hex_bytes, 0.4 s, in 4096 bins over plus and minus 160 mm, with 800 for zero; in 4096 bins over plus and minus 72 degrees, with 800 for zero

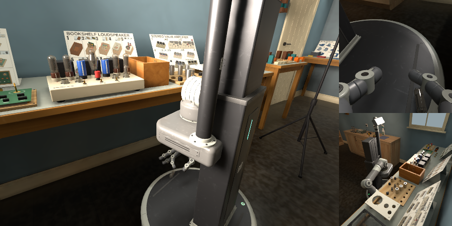R 87 726 842, -33 51 -80, -89 11 44, 44, tips 0 -35 176, 30 125 157, 0 33 178, -30 122 160. Base. Camera 1086, 1 41 91, 100 -4 0

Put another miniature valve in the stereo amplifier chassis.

74E98B7AD81578F770B49800800800800800800800800800800800800800800800
